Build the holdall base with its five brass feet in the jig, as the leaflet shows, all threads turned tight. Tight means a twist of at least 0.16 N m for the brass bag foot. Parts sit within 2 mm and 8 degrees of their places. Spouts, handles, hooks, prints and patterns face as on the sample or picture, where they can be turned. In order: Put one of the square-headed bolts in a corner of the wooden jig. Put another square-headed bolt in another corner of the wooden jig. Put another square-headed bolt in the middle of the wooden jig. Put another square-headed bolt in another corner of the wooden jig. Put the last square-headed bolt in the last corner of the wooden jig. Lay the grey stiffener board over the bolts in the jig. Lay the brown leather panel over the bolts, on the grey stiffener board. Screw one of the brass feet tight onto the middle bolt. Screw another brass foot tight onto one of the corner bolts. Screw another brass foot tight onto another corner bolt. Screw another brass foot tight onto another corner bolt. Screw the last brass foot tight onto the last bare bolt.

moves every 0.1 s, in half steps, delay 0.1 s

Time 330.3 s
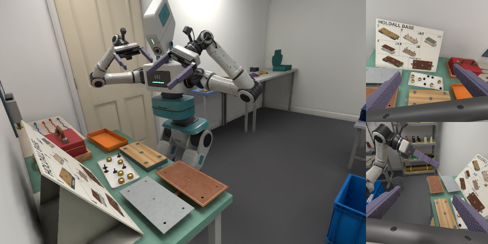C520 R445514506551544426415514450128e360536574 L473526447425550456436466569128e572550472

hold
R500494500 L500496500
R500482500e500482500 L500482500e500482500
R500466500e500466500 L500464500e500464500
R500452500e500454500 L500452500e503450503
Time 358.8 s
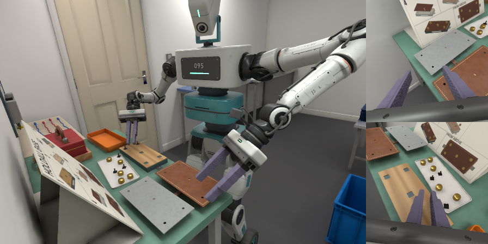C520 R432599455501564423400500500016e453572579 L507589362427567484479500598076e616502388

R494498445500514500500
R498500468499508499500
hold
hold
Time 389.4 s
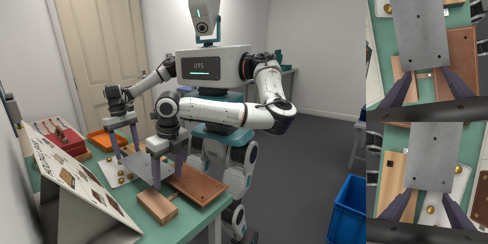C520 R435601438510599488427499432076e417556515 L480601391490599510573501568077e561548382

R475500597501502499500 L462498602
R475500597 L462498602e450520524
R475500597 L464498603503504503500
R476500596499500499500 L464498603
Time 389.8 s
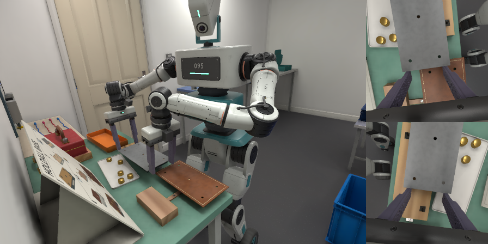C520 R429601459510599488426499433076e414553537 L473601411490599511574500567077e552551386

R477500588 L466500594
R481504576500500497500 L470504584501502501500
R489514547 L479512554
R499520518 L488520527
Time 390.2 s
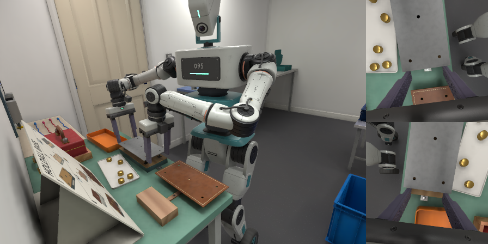C520 R424602478510599488425499433076e416543559 L467602429490599511575500567077e541553392

R504516504 L495516511
R506508497 L496506507
R506504497
R506502497499500499500 L496500504
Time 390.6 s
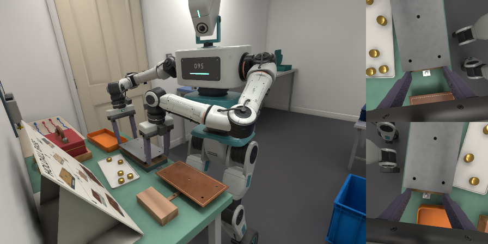C520 R423605479510599488425500433076e417541562 L467604431490599511575500567077e540554393

hold
hold
R503498494499498499500 L495500506
R498500493499496499500 L495500506501498501500
R501502493 L495502506
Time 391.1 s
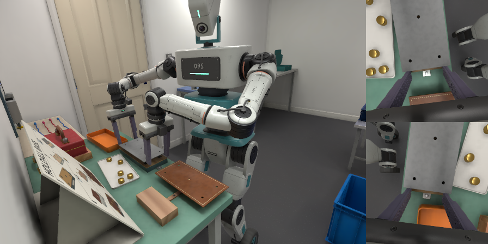C520 R423605479510599489425500433076e417541562 L466605431490599511575500566077e540554393

R503506494 L497506506
R504508496 L497508506
R504508496 L496510504501502501500
R506508497504500504500 L496510504496502496500
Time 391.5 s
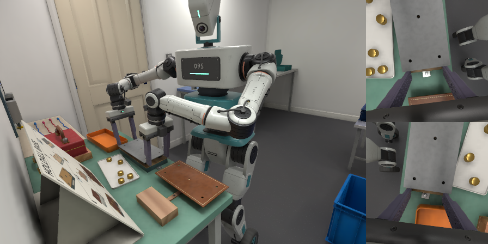C520 R422606479510599489426500433076e417542561 L466606431490599511574500567077e540555394

R506510497510500510500 L497512506490502490500
R504508496513498512500 L497510506487502488500
R504504496513498512500 L497508503487500488500
R503502497507498507500 L497506503493502493500
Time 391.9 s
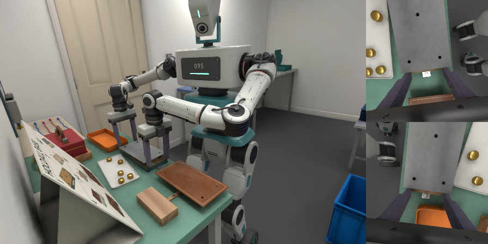C520 R422608479503600496426500433076e416546556 L466608431496600503574500567076e535553396

L499504501
R501500499
L501502501
R501500501
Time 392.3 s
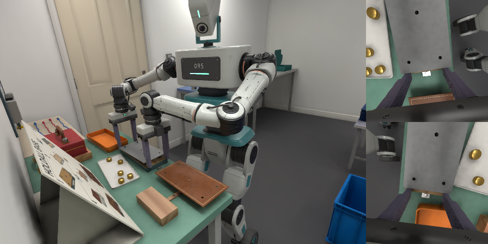C520 R422608479500600500426500433076e416548553 L466608430499600500574501567076e533552397

hold
R500500500
hold
hold
R503500497 L497502503
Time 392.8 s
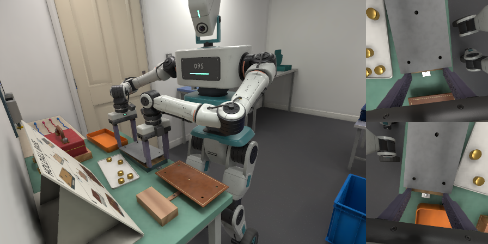C520 R422608479500600499426500432076e416547554 L467608431499600500575500567076e533552397

R504500496
L496500504500500500500
hold
R501500499 L497500503
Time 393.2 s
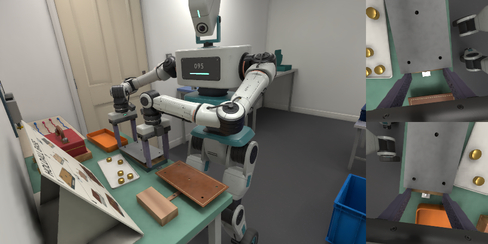C520 R422608479500600500426500433076e416548553 L467608431500600500574500567076e533552397

L500502500
R500500500
hold
hold
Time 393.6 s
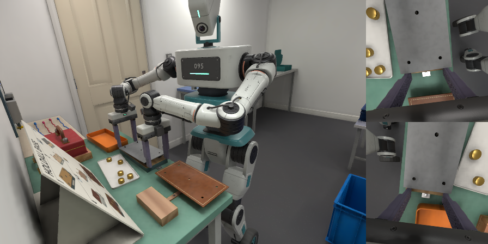C520 R422608479500600500426500432076e416548554 L467608431500600500574500567076e533552397

R503500497 L499500501
R504500496 L496500502
hold
hold
R501500499
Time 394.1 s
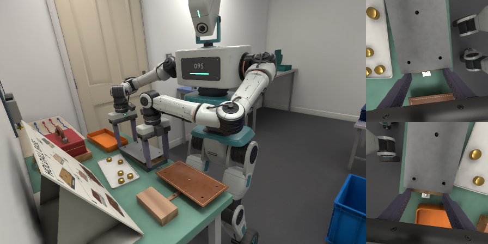C520 R422608479500600500426500433076e416548553 L466608431500600500574500567076e533552397

R500500500 L499500501
L500500500
hold
hold
R503500497 L496500502
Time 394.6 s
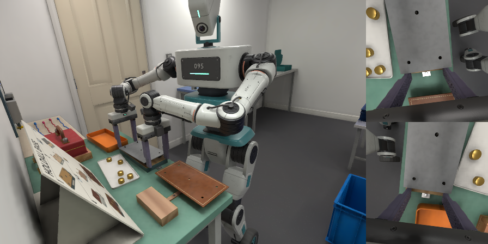C520 R422608479500600499426500432076e416548554 L467608431500600500574500567076e533552397

hold
R504500496 L496500504
hold
R501500499 L497500503
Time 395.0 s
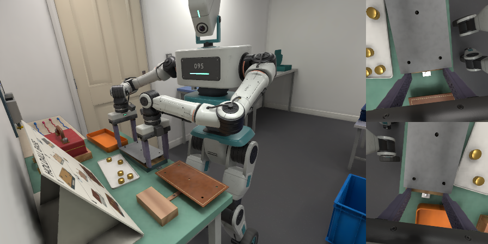C520 R422608479500600500426500433076e416548553 L466608430500600500574500567076e533552397

R500500500 L499500501
hold
L500500500
hold
hold
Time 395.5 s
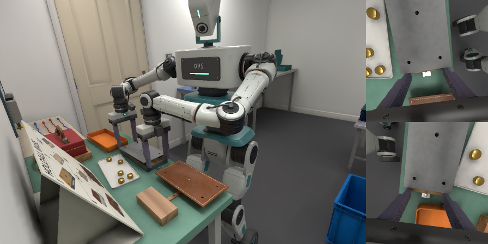C520 R422608479500600499426500432076e416547554 L466608430500600500574500567076e533552397

L500496500
L500490500
L499484499
L500486500
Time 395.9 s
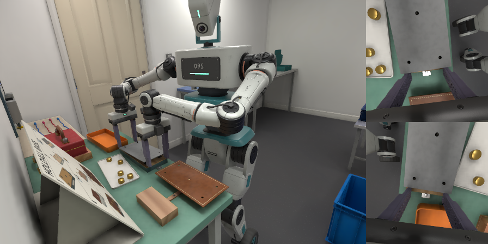C520 R422608479500600499426500432076e416547554 L466607430500600500574500567076e533552397

R501500499 L499492501e496484496
R503500497 L496498504e494478495
Le496488499
hold
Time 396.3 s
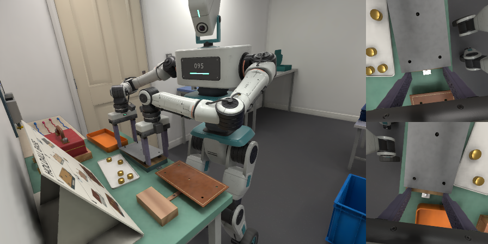C520 R422608479500600500426500433076e416547554 L466606430500600500574500567076e532549396

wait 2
R504500496 L497500503
L497500500
hold
R506500497 L496502502
L496504502
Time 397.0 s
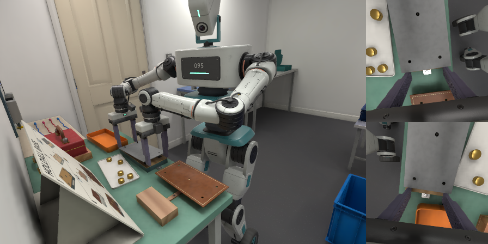C520 R422608479500600500426500433076e416548553 L466606430500600500574500567076e532548396

L497506503
L497508503
L497508503
L497508503
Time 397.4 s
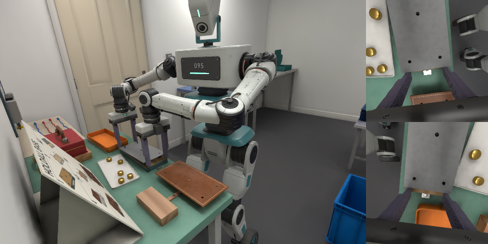C520 R422608479499600500426500433076e416548553 L466607430500600500575500567076e532549396

L497508503
R503500497 L499506501
R501500499
R500500500 L500500500
